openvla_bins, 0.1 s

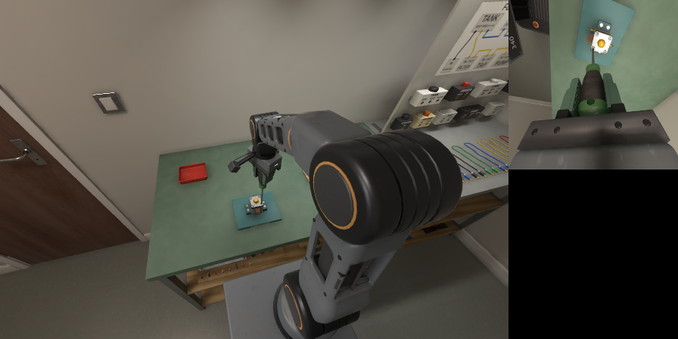R 30 20 633, 0 68 73, -66 -55 51, 31. Base. Head -15 47. Camera 714, 0 -68 -73

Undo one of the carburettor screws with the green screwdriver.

128 129 128 128 157 159 63 128 128 128 128 128
